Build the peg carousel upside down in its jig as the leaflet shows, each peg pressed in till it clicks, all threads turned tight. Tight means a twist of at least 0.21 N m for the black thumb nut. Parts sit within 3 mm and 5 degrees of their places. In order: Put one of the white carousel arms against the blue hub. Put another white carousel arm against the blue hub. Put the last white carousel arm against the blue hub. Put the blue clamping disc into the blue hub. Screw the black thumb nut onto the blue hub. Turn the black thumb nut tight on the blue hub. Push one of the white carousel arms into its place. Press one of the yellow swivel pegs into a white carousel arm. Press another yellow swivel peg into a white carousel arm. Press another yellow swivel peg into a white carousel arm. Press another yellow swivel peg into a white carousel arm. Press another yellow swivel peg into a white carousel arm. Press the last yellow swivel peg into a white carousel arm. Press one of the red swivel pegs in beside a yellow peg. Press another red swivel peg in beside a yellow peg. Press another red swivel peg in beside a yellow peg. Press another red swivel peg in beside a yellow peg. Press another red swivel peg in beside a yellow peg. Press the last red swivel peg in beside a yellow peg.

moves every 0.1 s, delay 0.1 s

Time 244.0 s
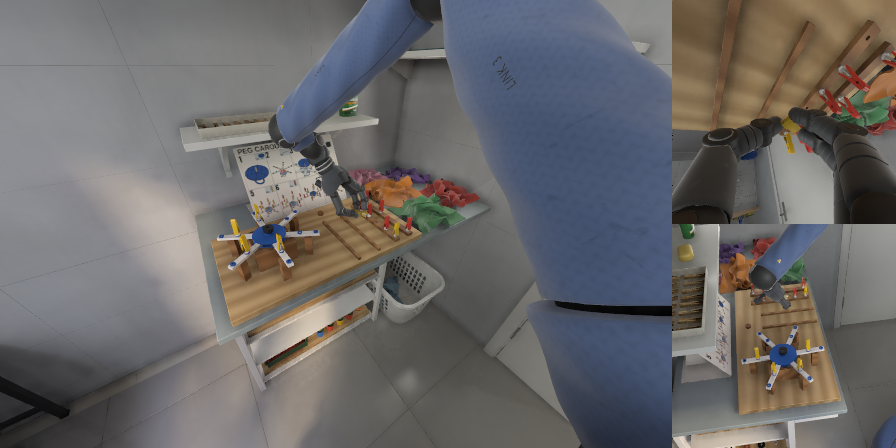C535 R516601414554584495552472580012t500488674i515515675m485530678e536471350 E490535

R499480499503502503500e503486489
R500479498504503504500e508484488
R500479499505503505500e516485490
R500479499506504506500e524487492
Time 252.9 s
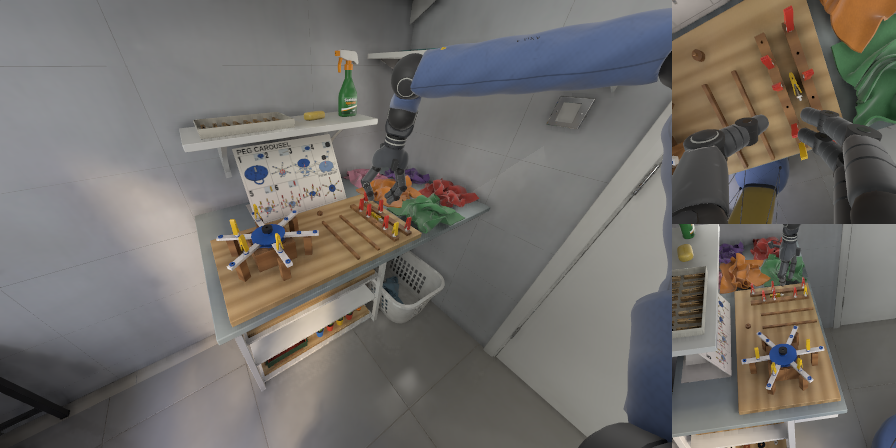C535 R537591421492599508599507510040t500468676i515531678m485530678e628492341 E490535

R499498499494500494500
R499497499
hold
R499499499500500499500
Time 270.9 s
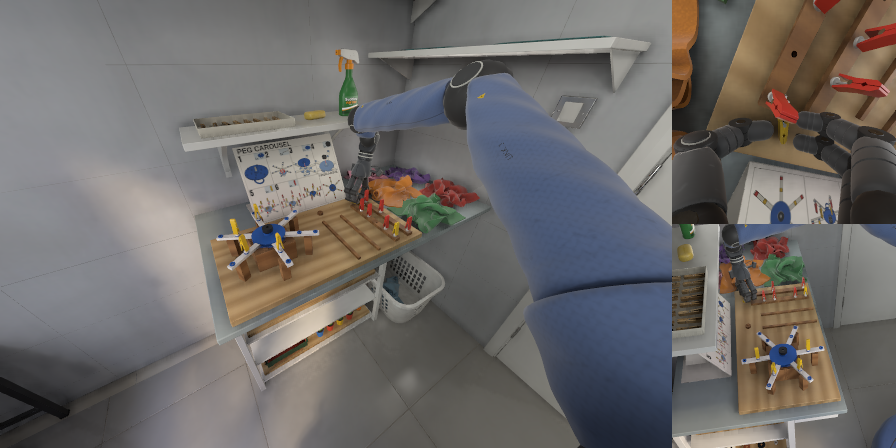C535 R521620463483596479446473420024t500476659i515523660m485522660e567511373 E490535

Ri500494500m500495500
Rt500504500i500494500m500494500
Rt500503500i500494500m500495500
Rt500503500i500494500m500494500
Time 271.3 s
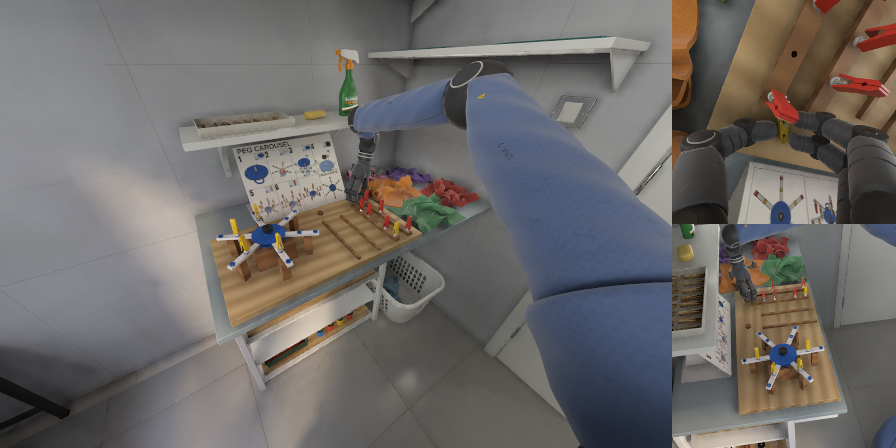C535 R521620463483596479446473420013t500481659i515517661m485517660e567511373 E490535

Rt500504500i500499500m500494500
R500499499t500499499i500500499m500494499
Rt500500499i500498499m500498500
Rt500502498i500496498m500499498
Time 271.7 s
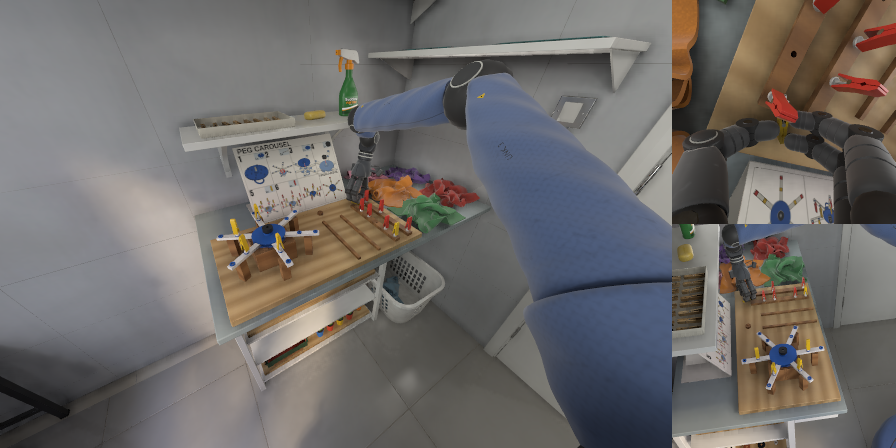C535 R521620463483596479446473420007t500483660i515514661m485511661e567511373 E490535

Rt500505498i500495498m500499498
hold
Rt500505497i500494497m500497498
hold
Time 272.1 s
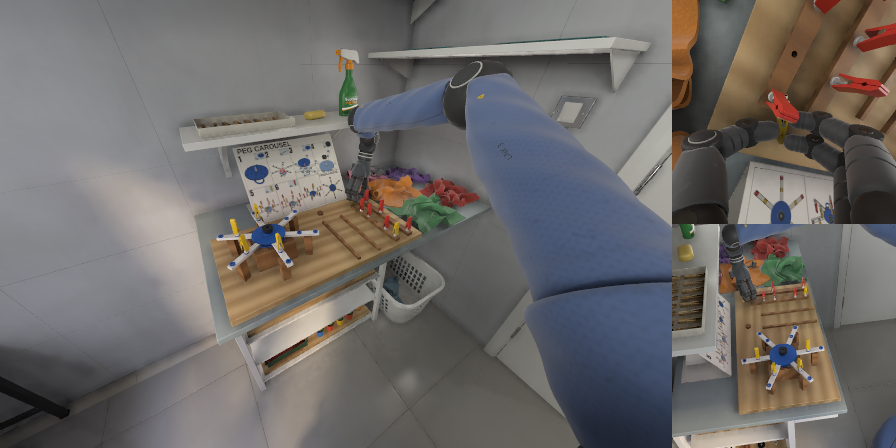C535 R521620463483596479446473420007t500483659i515514661m485511660e567511373 E490535

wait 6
R500492498
R500483497500499500500
R499469493502495500500
R497458488503489501500
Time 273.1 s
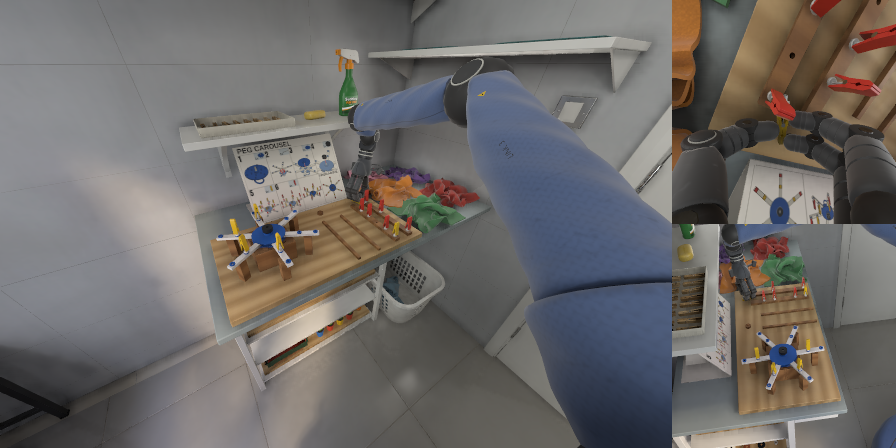C535 R521618463483596479447473420007t500483659i515514661m485511660e567510372 E490535

R496450479505481501500
R495450472507473501500e508458480
R494463465508466500500e516464479
R493482461508462500500e521478485
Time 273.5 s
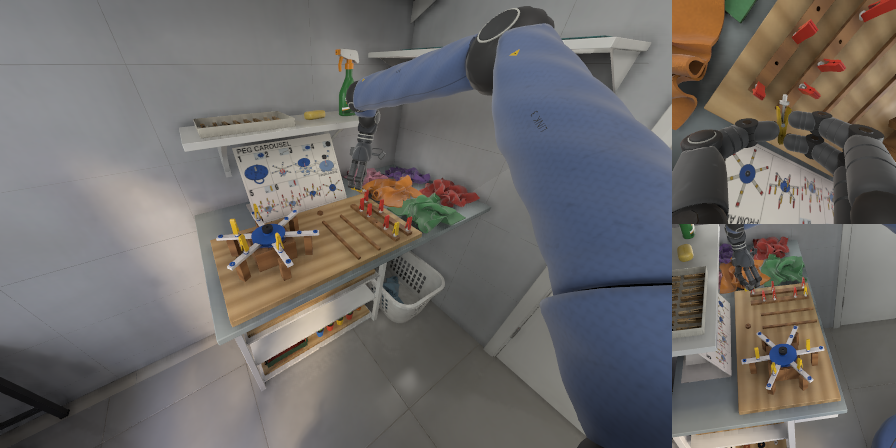C535 R520599456487598483470480407007t500483659i515514661m485511660e571493364 E490535

R493495459507459499500e521483486
R493500460506459499500e521489489
R492505459506459498500e516490490
R492509459505459497500e515495493
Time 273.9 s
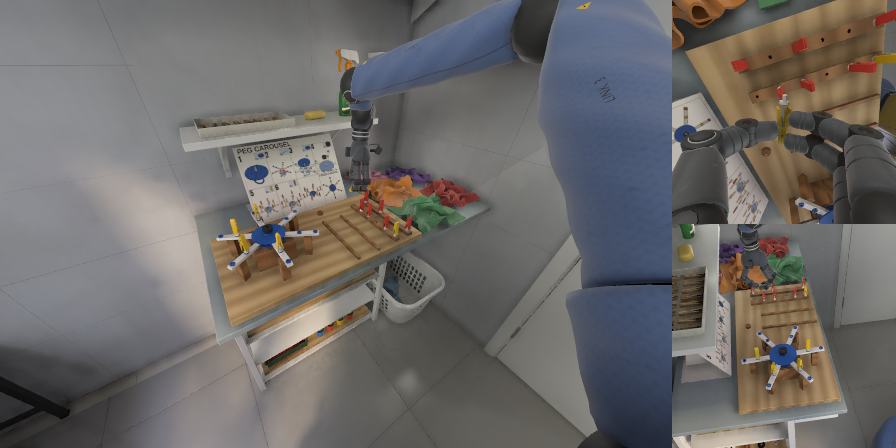C535 R518595440496599490526491404007t500483659i515514660m485511660e582483357 E490535

R492511459504459497500e511497495
R493512459503459496500e505493494
R493513458502459495500e504498497
R493512459501459494500e502500499
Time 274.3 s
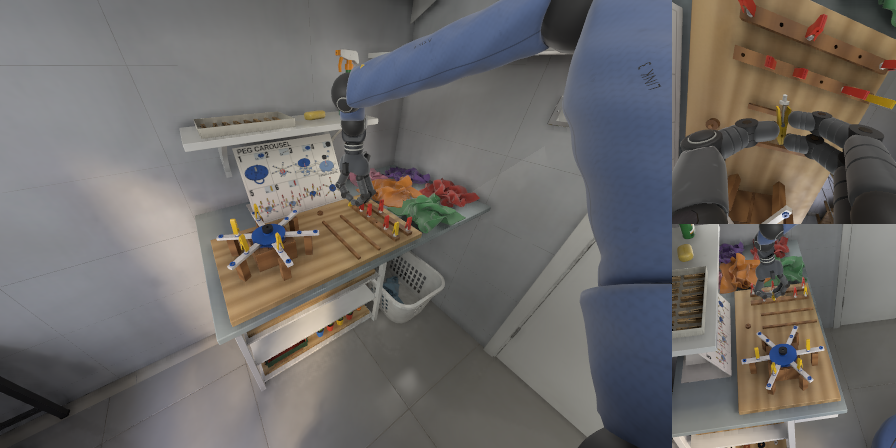C535 R515600423505600497576495436007t500483659i515514660m485511660e587479353 E490535

R494513460500460493500
R492512460499460493500
R492511461498462493500
R494510465498465493500
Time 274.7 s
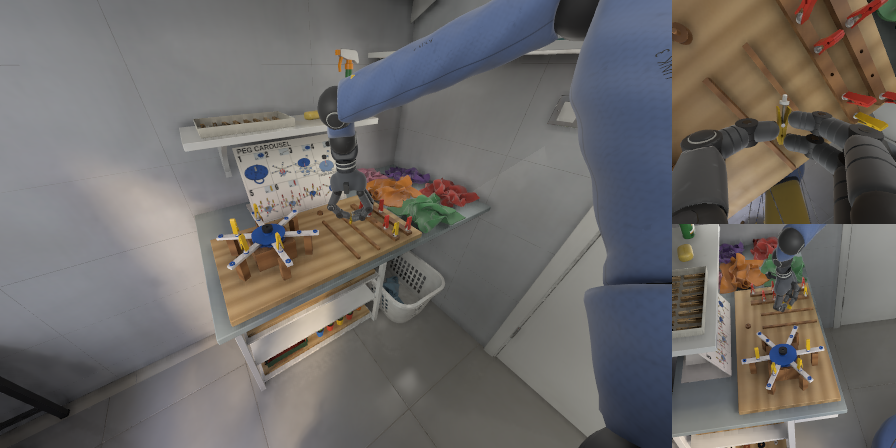C535 R512606407514599505599486490007t500483659i515514660m485511660e586476351 E490535

R495509469498470493500e482489497
R496509473498475493500e483492499
R496508478498479494500e490503505
R497508483497484496500e500514510
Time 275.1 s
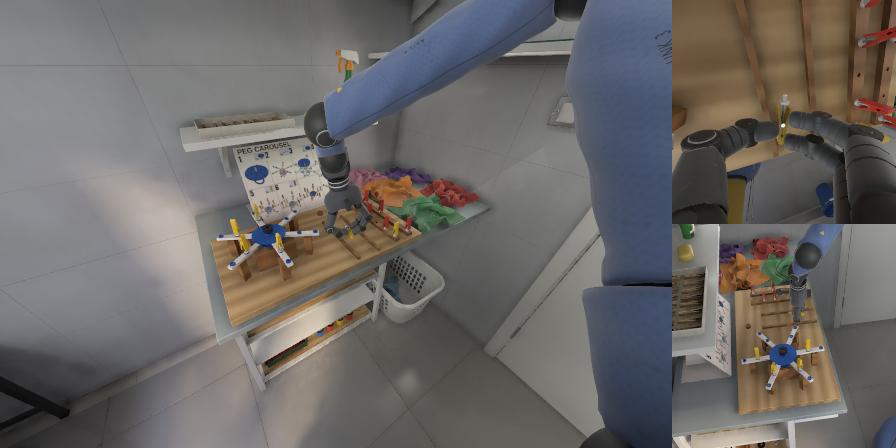C535 R510611394521597511591477534007t500483659i515514660m485511660e579471349 E490535

R498508489498490498500e501513509
R498507494499495499500e498509507
R498503496500498499500
hold
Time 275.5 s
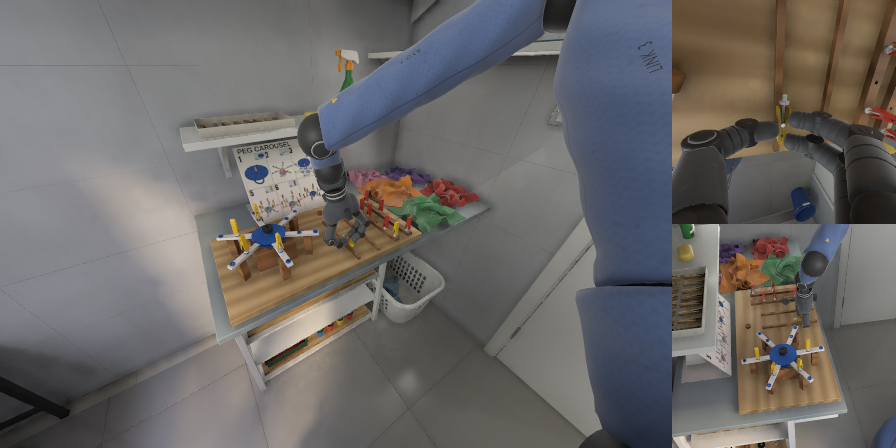C535 R509614389523597512583474550007t500483659i515514660m485511660e578475352 E490535

hold
hold
hold
R499500500500498500500
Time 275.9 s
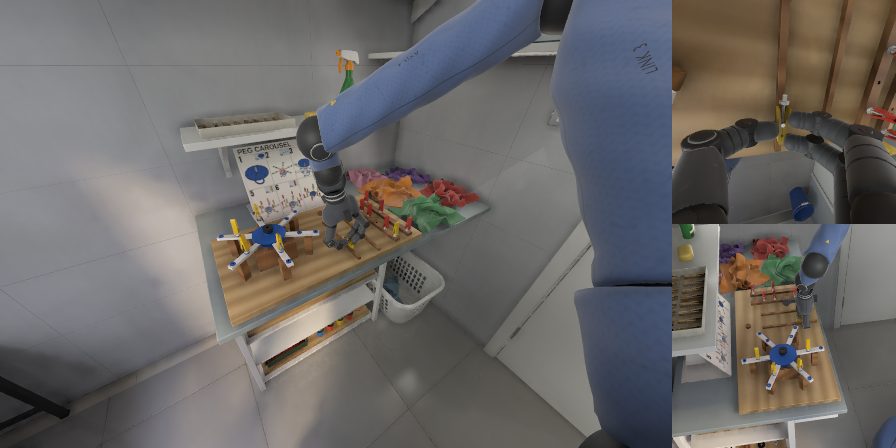C535 R509615389523596512582474550007t500483659i515514660m485511660e578475352 E490535

R500501501500496500500
R500502500501495500500
R500502499502497500500
R499502499
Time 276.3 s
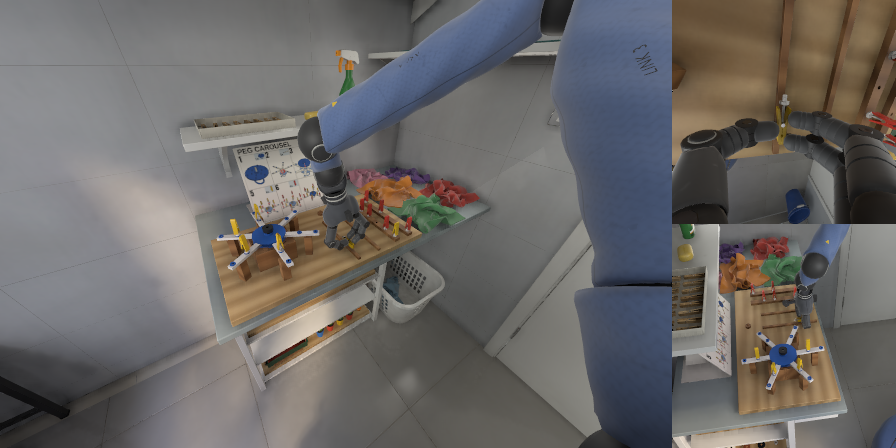C535 R510616389523596514580473554007t500483659i515514660m485511660e578475352 E490535

R499502499
R499502499
R499502499
R500501499
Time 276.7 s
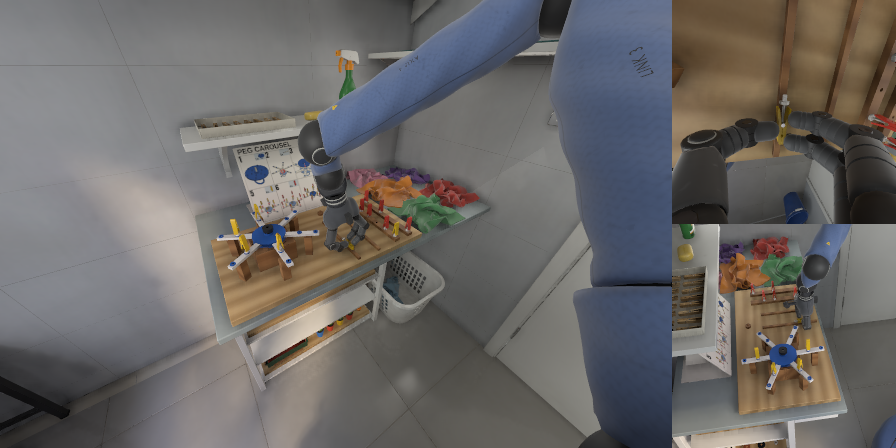C535 R510617389523596515579473554007t500483659i515514660m485511660e578476353 E490535

R500501499
R499501499
R499499499
hold
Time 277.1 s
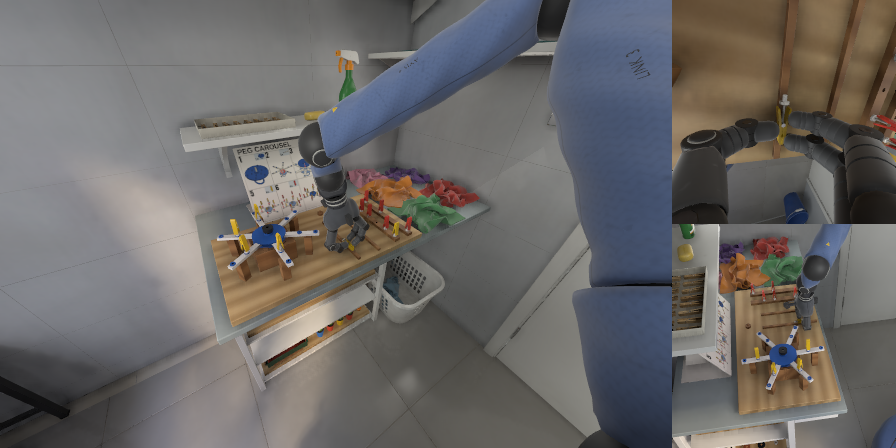C535 R510618389523596515580473554007t500483658i515514660m485511660e578476354 E490535

hold
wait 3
Rt500505498m500497499
Rt500502499i500497499m500499500
Rt500499500i500501500m500501500
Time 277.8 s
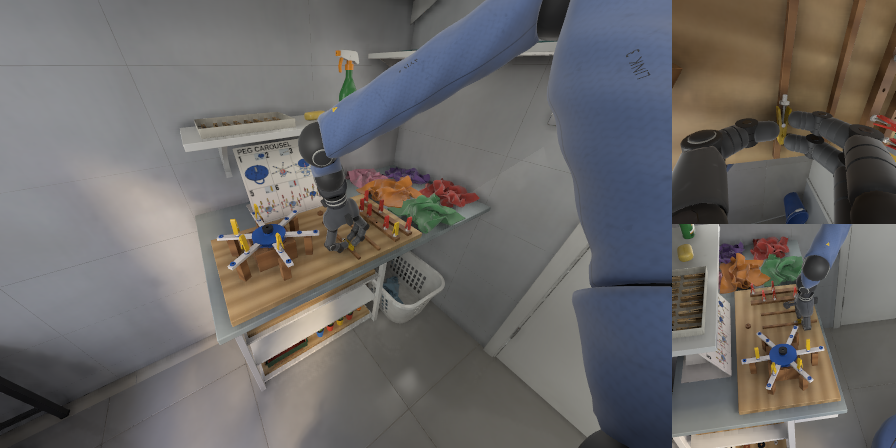C535 R510618389523596515580473554007t500483659i515514660m485511660e578476353 E490535

Rt500498500i500502500m500502500
Rt500496500i500504500m500504500
Rt500495500i500505500m500505500
Rt500491500i500509500m500512500
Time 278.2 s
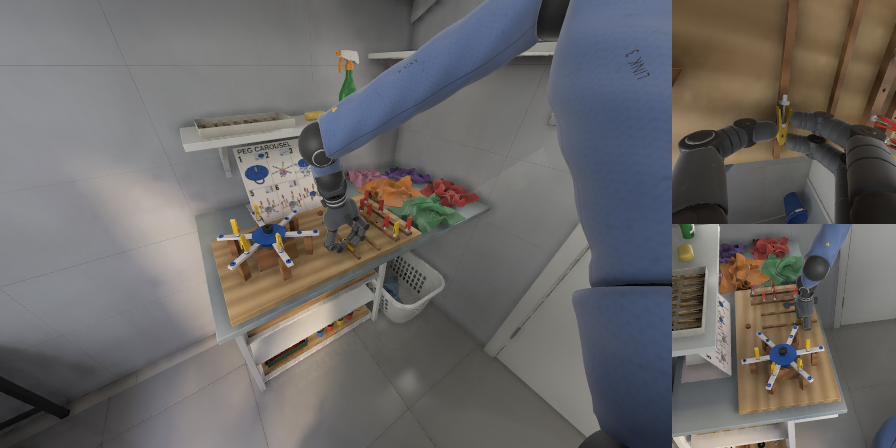C535 R510618389523596515580473554012t500480659i515517661m485513660e578476353 E490535

Rt500492500i500509499m500512500
Ri500507500
Rt500498500i500504500
Rm500502500
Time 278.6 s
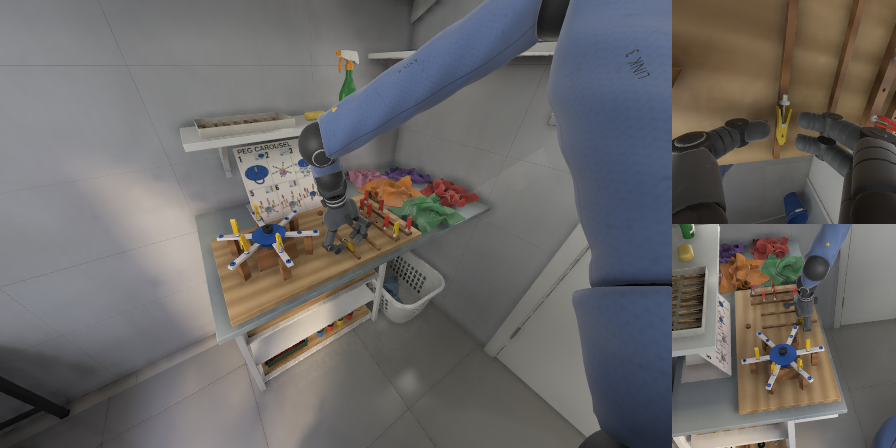C535 R510618389523596515580473554030t500472658i515525660m485525660e578476353 E490535

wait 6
R499497499
R499494499
R499490499
R499486499
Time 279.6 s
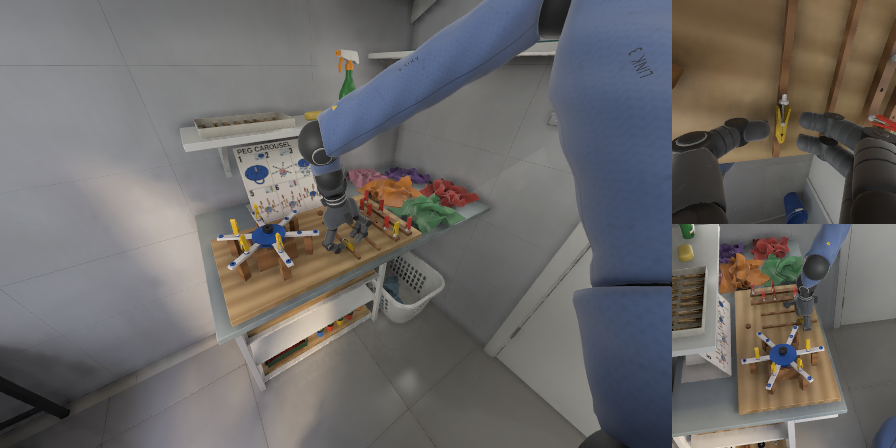C535 R510617389523596515580473554032t500472659i515526660m485526660e578476353 E490535

R500482499498500503500
R500480500496500507500
R501480500494500510500
R501482500492500511500
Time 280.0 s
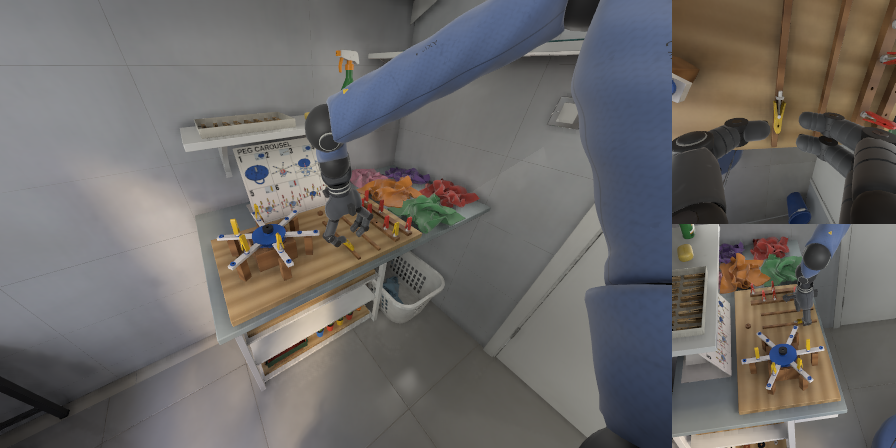C535 R510610390516598512581480555032t500472659i515526660m485526660e585474350 E490535

R501485500492500511500
R500488500493500510500
R500492499495500507500
hold
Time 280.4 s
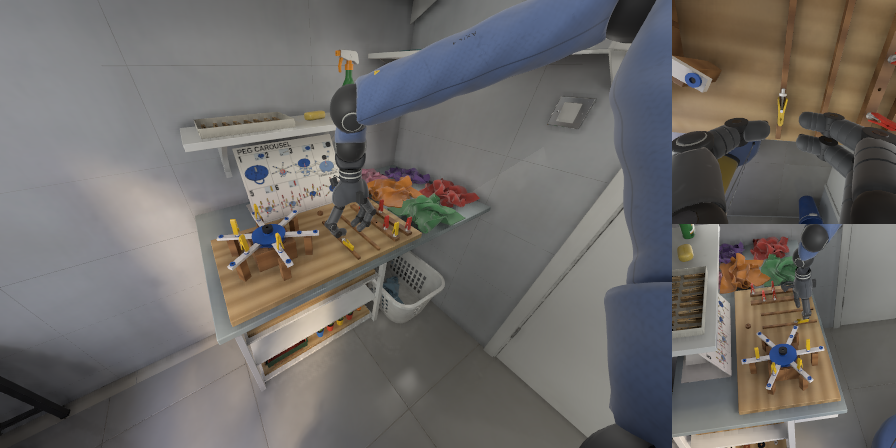C535 R510604390502600501583498556032t500472659i515526660m485526660e600477347 E490535

hold
hold
hold
hold
R500499499
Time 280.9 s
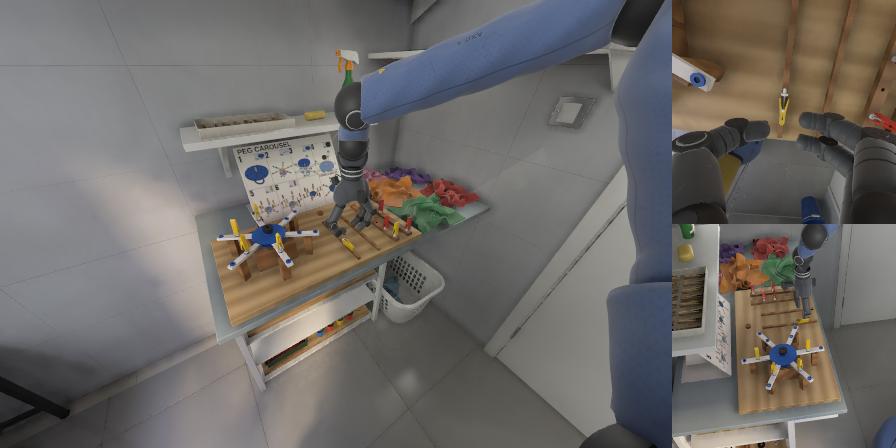C535 R510604389500600500583500556032t500472659i515526660m485526660e603478347 E490535

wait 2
R499499499t500499501i500501501m500501501
Rt500490510i500510509m500511509
Rt500472519i500532519m500532519
Rt500450518i500549518m500549518
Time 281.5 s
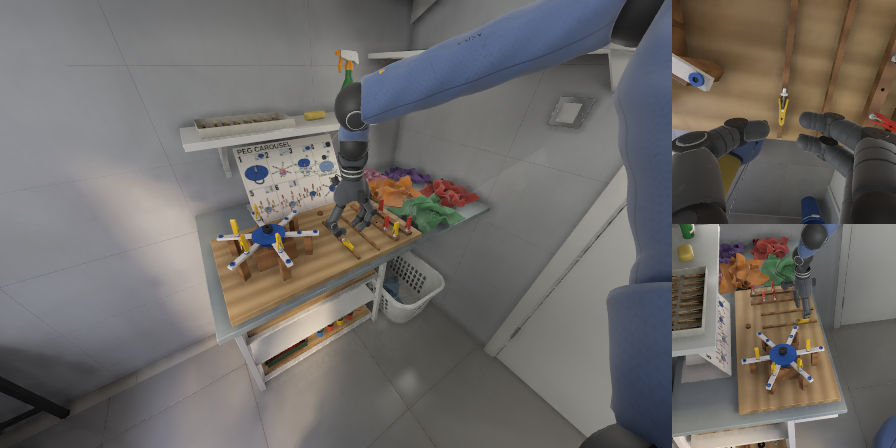C535 R510604390500600500583500556036t500470661i515528662m485528662e603478347 E490535

Rt500452510i500552509m500552509
Ri500535500
Rt500481497i500518497m500518498
hold
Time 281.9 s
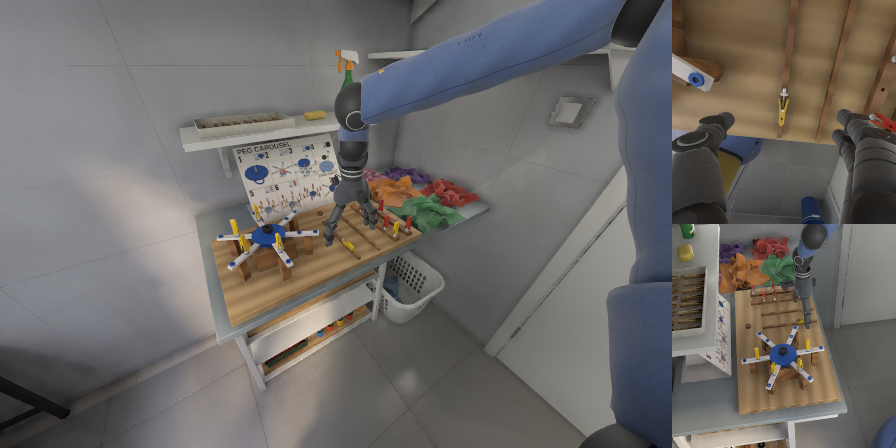C535 R510604390500600500583500556144t500417679i515585680m485585680e603478347 E490535

Rm500502499
Rt500505499i500495500m500494500
R499497499500501500500t500512500i500488500m500488500
R500494499500503501500i500488500m500489500
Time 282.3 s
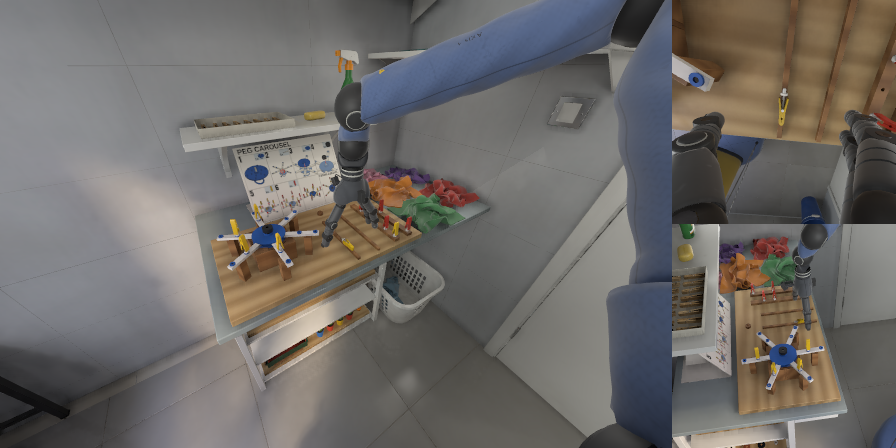C535 R510604390500600500583500556152t500410677i515589678m485589678e603478347 E490535

R500491498501506501500t500510499i500489499m500490499e504497496
R500489498502508501500t500507499i500489499m500490499
R499487498502510501500t500506500i500489500m500489500
R500487499502513501500t500506500i500488500m500488500
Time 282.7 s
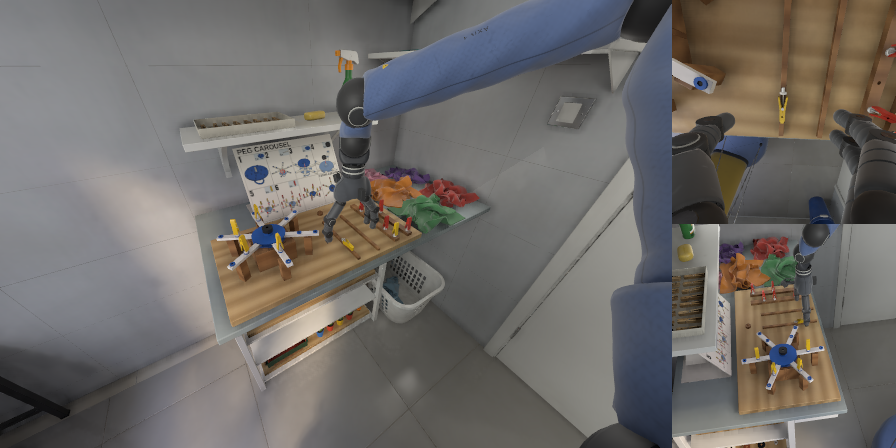C535 R510601389499600502588500548124t500425676i515571678m485572678e605477345 E490535

R500489499502515502500t500506500i500487500m500488500
R499491498503517503500t500507500i500488500m500488500
R499494498503520503500t500508500i500488500m500488500
R500497498503522504500t500509500i500488500m500488500
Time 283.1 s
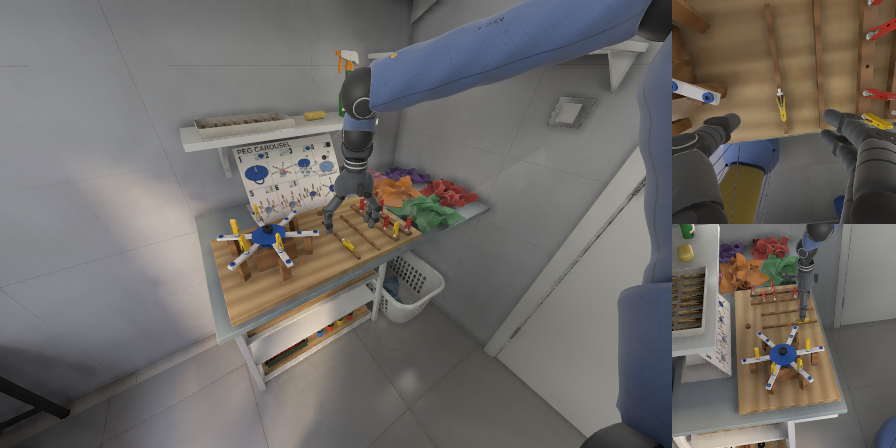C535 R510597389497600505595502530105t500431677i515559678m485560678e608477343 E490535

R500499498503524505500t500509500i500488500m500488500e514508498
R501499497503526505500t500509500i500488500m500488500
R500498497503528506500t500509500i500488500m500488500
R500499498503529507500t500510500i500488500m500488500
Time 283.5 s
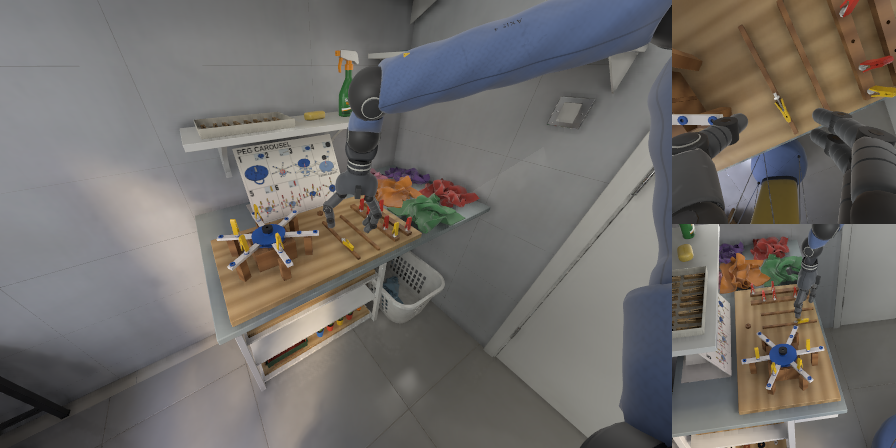C535 R510597389493599511600507496082t500441677i515545678m485546678e613480342 E490535

R500499497503530508500t500510500i500488500m500488500e518511497
R501499497502531509500t500512500i500488500m500488500
R500499497502532510500t500512500i500488500m500488500
R500499498502533511500t500512500i500488500m500488500e518512496
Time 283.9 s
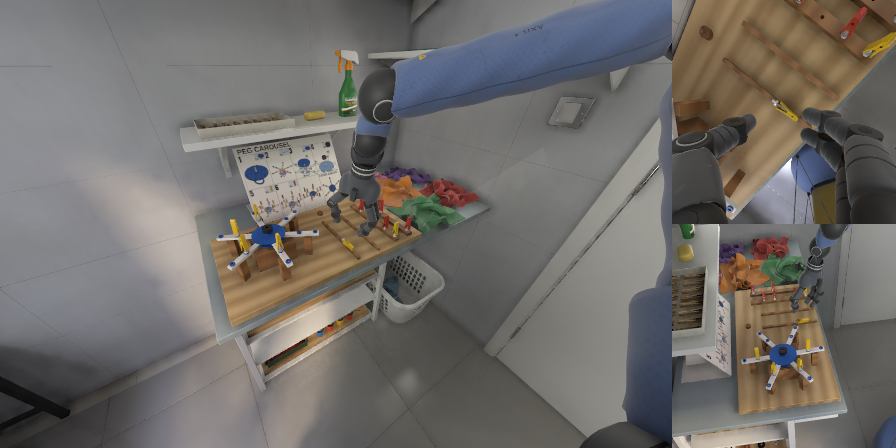C535 R511597389488598519587519454056t500453677i515531678m485532678e620484341 E490535

R500500497501534512500t500512500i500494500m500489500
R501500497500534513500t500512500i500495500m500494500
R501501497500535514500t500513500i500496500m500496500e519514497
R501502498500535515500t500513500
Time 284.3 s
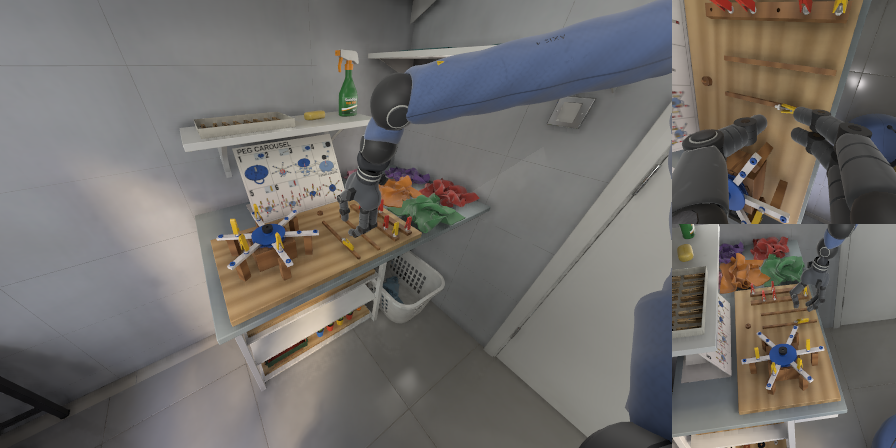C535 R511597388483595527550532420030t500468677i515521678m485520678e627488340 E490535

R500502497499534516500t500504499i500496499m500495499e518514496
R500503497498534517500t500501500i500499500m500499500
R501504497498533518500t500502500
R501505497498532518500e516518497
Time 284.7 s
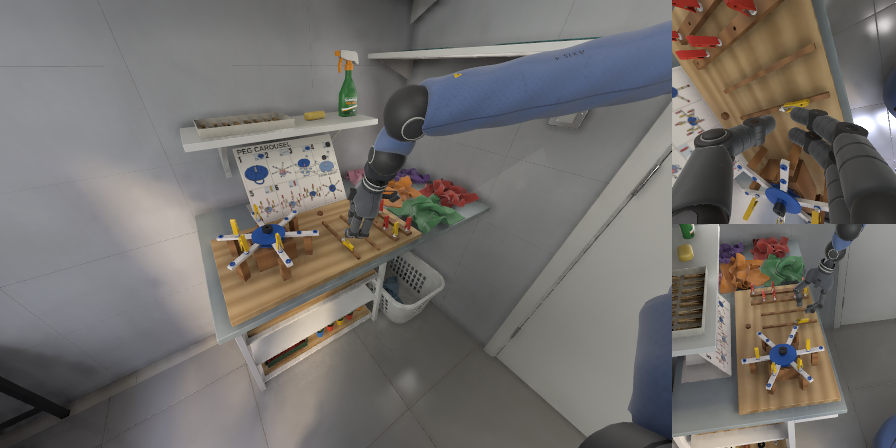C535 R511598388477591536496536407017t500477676i515517678m485517678e633493339 E490535

R501505497497531518500e515515496
R499505497497530519500e514515497
R500506497497529519500e515518497
R501507497496527519500e515520497
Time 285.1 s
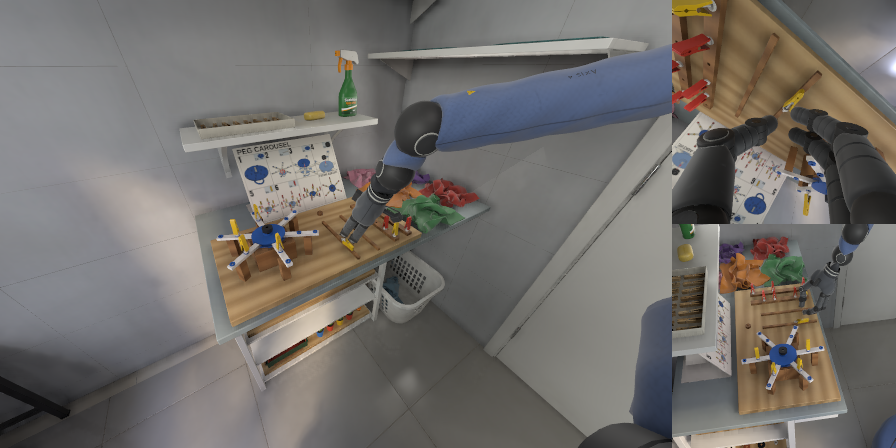C535 R511601387472585544447525419015t500480677i515518678m485517678e638499338 E490535

R500506497496525518500e514519498
R500506498496524518500e513516497
R500507497496523518500e513518497
R500506498496521517500
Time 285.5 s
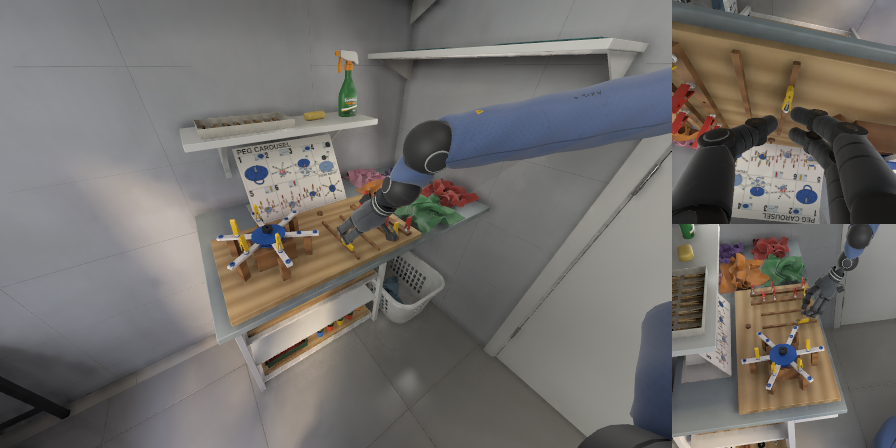C535 R512604387468580551417502444015t500480677i515518678m485517678e642505337 E490535

R500505498496519515500
R500505498496517515500
R500505498497515514500
R500505498497513512500
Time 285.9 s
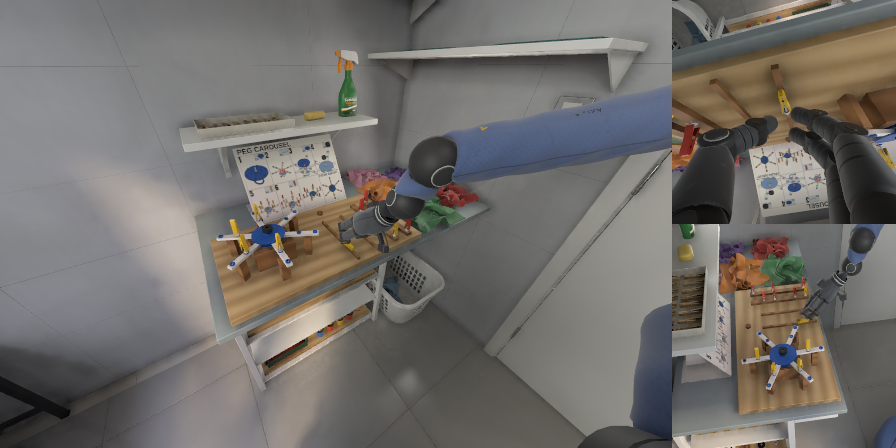C535 R512607387465576555407478471015t500480677i515518678m485517678e645510337 E490535

R499503498497511510500e508510497
R499502498498509509500
R499502498498507507500
R500502498499506506500
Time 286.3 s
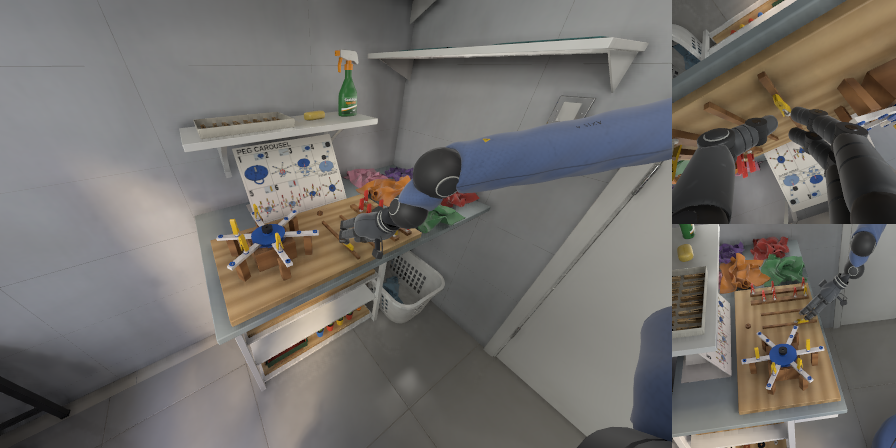C535 R512609387463572559408463488015t500480677i515518678m485517678e647514337 E490535

R500501499499504504500
hold
hold
hold
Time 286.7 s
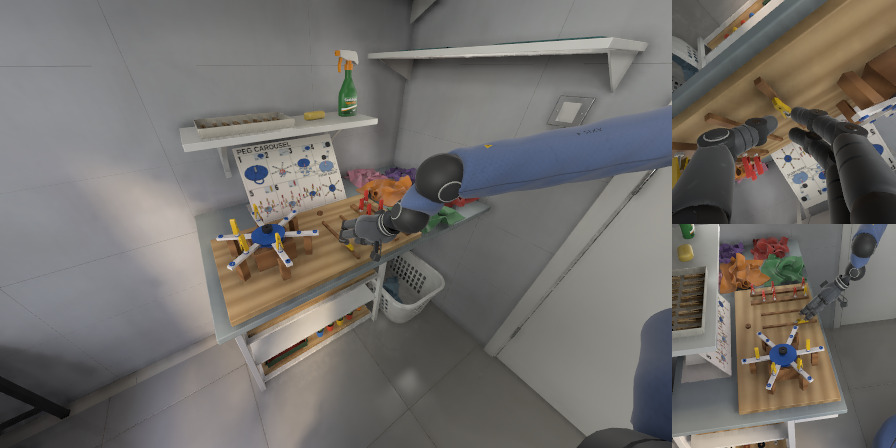C535 R512610387462571560410457494015t500480677i515518678m485517678e648516337 E490535

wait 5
R498498498
hold
hold
hold
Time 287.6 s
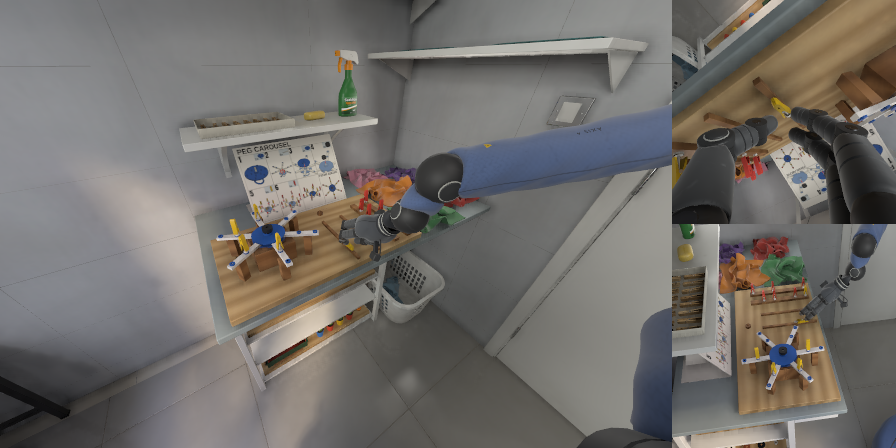C535 R512610386462571560410457494015t500480677i515518678m485517678e648516337 E490535

Rm500511500
hold
Rm500511500
Rm500506500
hold
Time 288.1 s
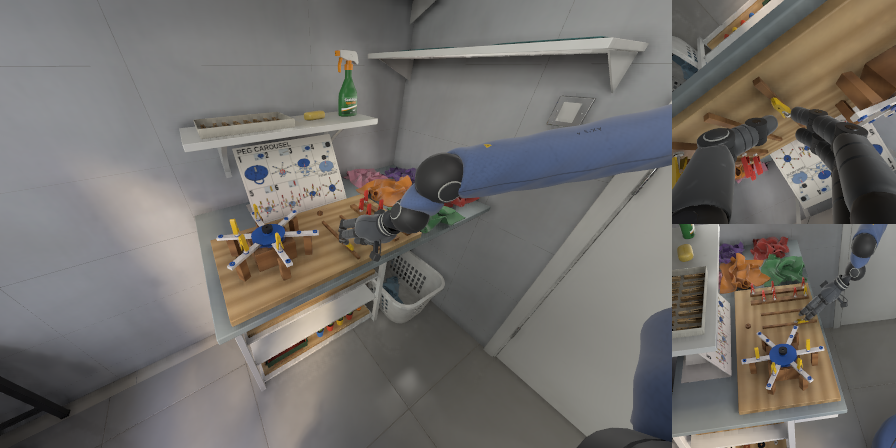C535 R512610386462571560410457494020t500480677i515518678m485528678e648516337 E490535

hold
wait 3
R499502500
R499505500
R499508500
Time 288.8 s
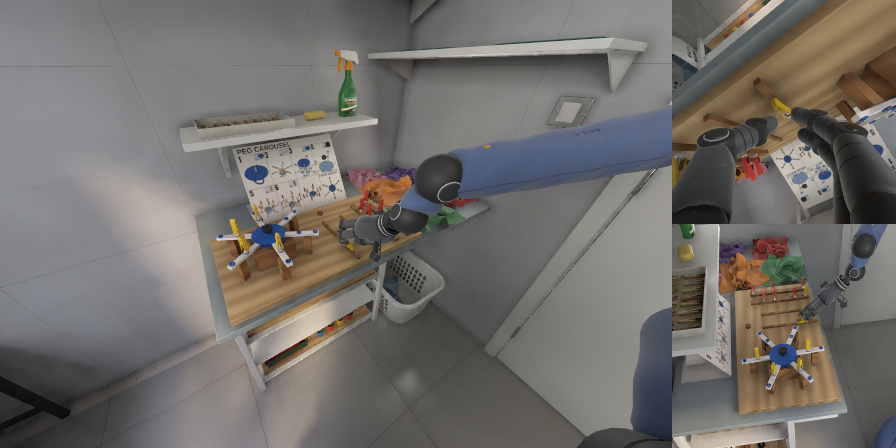C535 R512610387462571560410457494021t500480677i515518678m485530678e648516337 E490535

R499509499
R499508499499500501500
R500506499e505507497
R500504499
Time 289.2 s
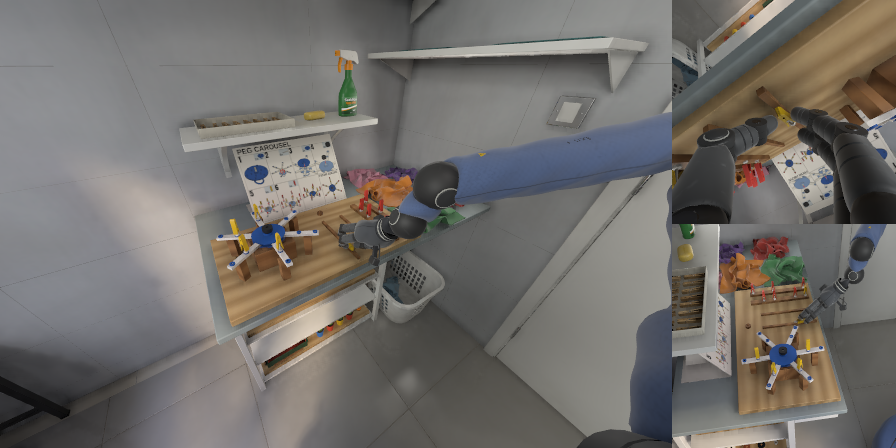C535 R512614387462571559410456495021t500480677i515518678m485530678e648519338 E490535

R499503498
R499502498
R499502499
hold
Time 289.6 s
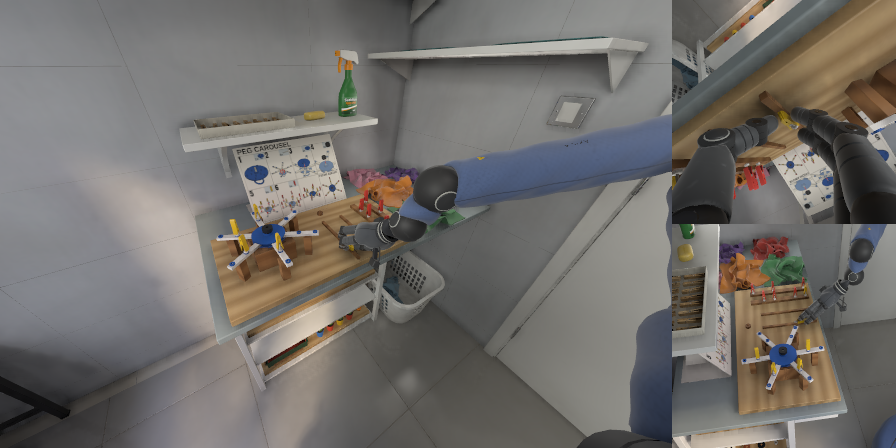C535 R512616387462571559410456495020t500481676i515518678m485530678e649520338 E490535

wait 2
Ri500487495
Rt500517493
Ri500487495
Ri500487494
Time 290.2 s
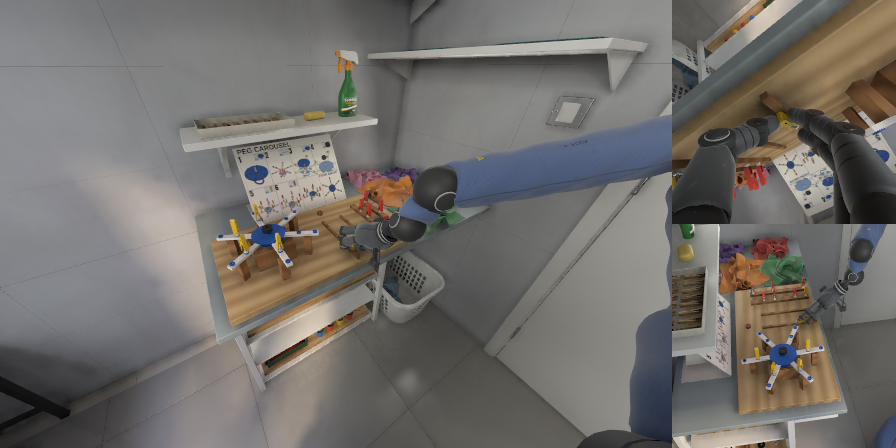C535 R512616387462571559410457495014t500484675i515510675m485530678e649520338 E490535

Ri500487494
hold
hold
hold
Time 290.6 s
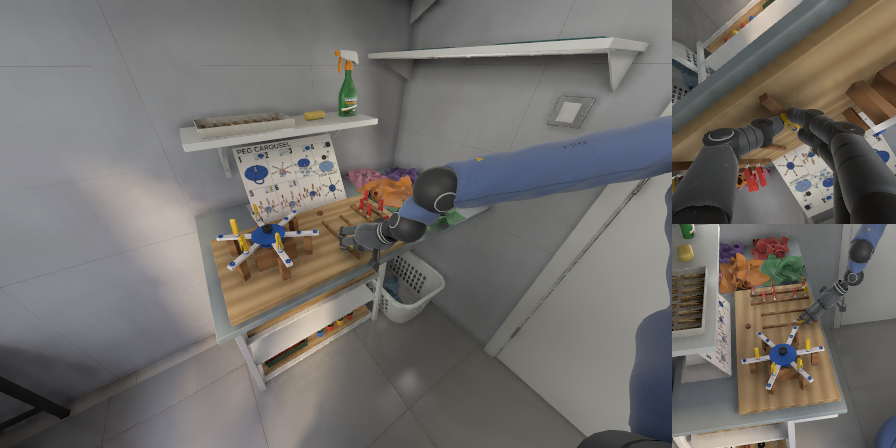C535 R512617387462571559410456495009t500489674i515512676m485530678e649520338 E490535

hold
R499495499
R499491499
R499488498
R499487499
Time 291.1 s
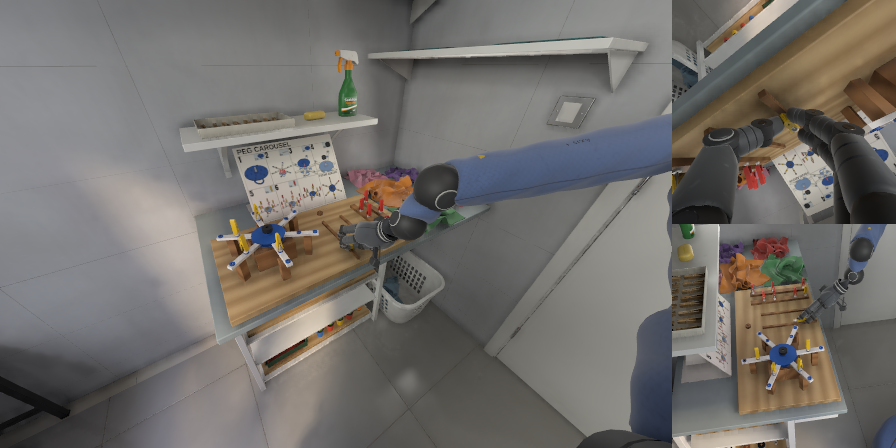C535 R512615387462571559410456495009t500489674i515512676m485530678e649520338 E490535

R499484499501499499500
R499483499501498498500
R499482499502495496500
R499481500503493495500e506492491
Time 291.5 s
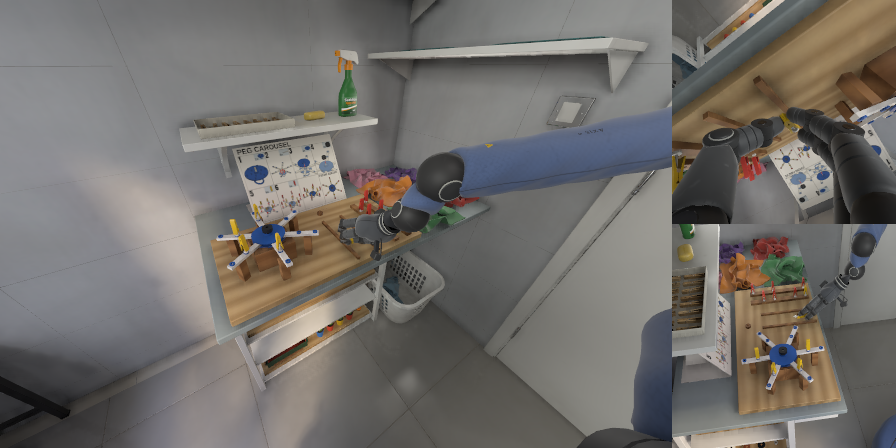C535 R512609387462571559410458492009t500489674i515512676m485530678e649517336 E490535

R500481500505489492500e508493489
R500482499506486490500e509496489
R501483501507483488500e510500489
R502483503509480487500e513502487
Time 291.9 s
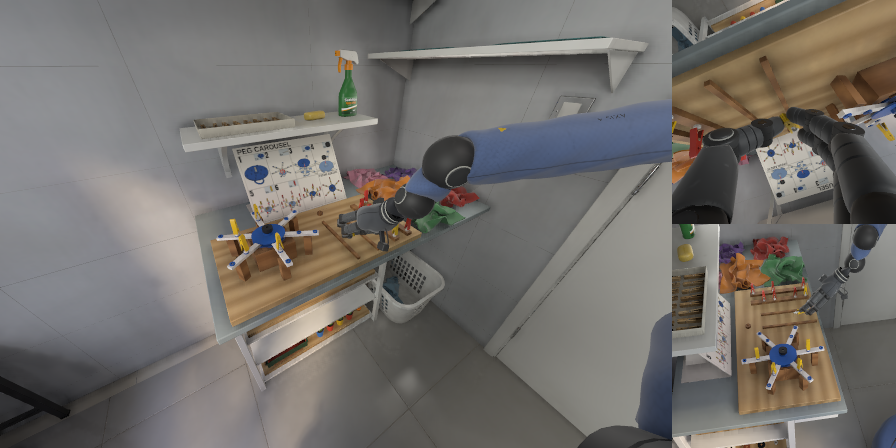C535 R513601387460572557409473470009t500489674i515512676m485530678e651512332 E490535

R503484504510477485500e515504486
R504485505511475484500e515506486
R505487508513472483500e517509485
R507489510514470482500e517510485
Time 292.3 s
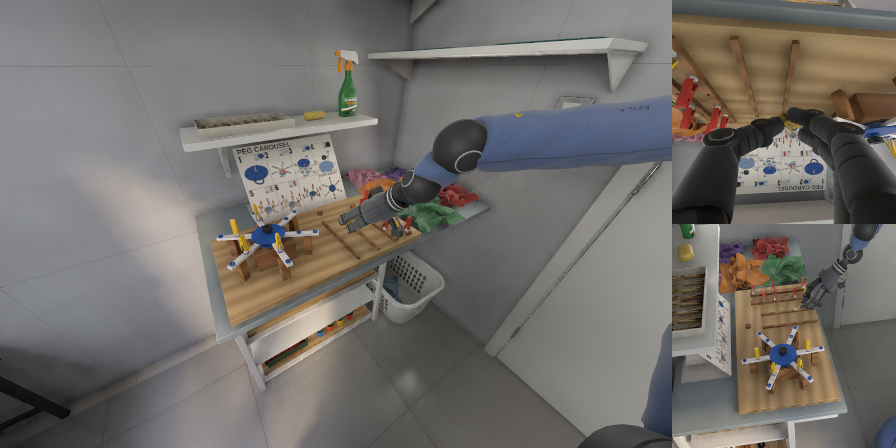C535 R514596389457573554419496441009t500489674i515512676m485530678e655513328 E490535

R508492511516469482500e516513486
R508494511517468482500e515513487
R508496511517468482500e514512488
R509497511518467482500e513513488
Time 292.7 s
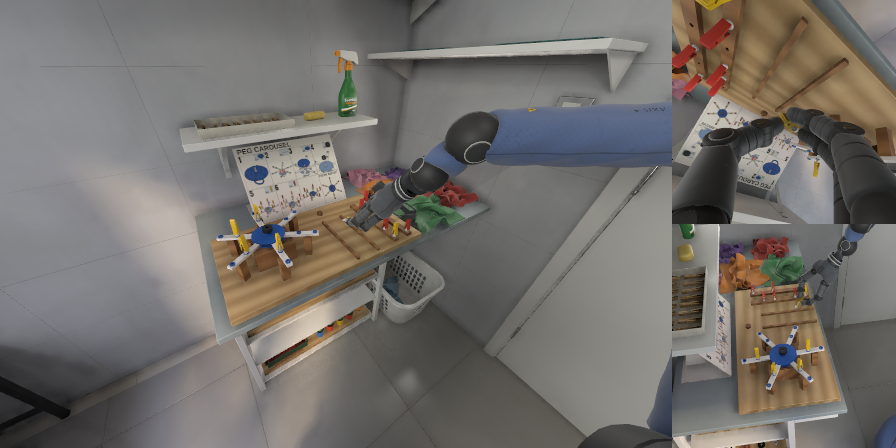C535 R518593395452573549463534414009t500489674i515512676m485530678e661517322 E490535

R509499511518467482500e511512490
R509499512519467483500e511511490
R508498512520466483500e510510491
R509498511520466484500e509510491
